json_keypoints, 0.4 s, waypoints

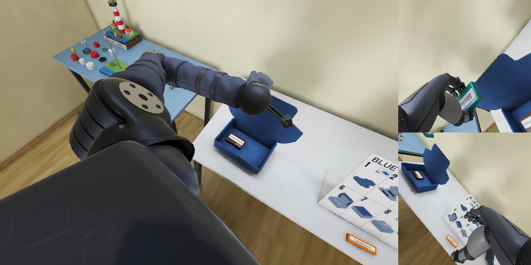R 456 -271 378, 6 0 -100, 77 64 4, 85, tips 15 -3 124, 21 97 126, 4 97 125, -12 98 122, -28 98 106. L 472 311 379, 18 41 -90, -91 -28 -31, 47, tips 16 -17 124, 21 -79 125, 5 -79 125, -12 -77 121, -27 -75 109. Base. Head 57 58. Camera 86 57 815, 28 44 -85, 84 -54 0
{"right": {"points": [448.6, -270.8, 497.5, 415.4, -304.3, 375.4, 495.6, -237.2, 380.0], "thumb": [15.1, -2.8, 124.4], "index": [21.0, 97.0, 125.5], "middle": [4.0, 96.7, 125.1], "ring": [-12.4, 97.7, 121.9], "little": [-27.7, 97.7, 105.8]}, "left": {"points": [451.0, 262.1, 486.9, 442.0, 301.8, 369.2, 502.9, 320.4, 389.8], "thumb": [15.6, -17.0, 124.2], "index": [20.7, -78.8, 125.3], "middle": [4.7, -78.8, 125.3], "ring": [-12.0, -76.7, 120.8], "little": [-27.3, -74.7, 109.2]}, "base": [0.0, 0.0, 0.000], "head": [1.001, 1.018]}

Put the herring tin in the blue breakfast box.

{"right": {"points": [449.4, -270.6, 497.3, 416.0, -304.2, 375.1, 496.5, -236.8, 379.8], "thumb": [15.2, -3.1, 124.4], "index": [20.9, 97.2, 125.4], "middle": [4.0, 96.9, 125.1], "ring": [-12.4, 98.1, 122.0]}, "left": {"points": [478.8, 270.1, 344.2, 455.4, 305.9, 229.1, 504.5, 321.3, 235.6], "thumb": [16.0, -35.6, 121.0], "index": [20.5, -68.9, 124.1], "middle": [4.6, -70.1, 123.3], "ring": [-11.7, -75.7, 120.6], "little": [-27.4, -74.7, 109.2]}, "head": [0.999, 1.018]}
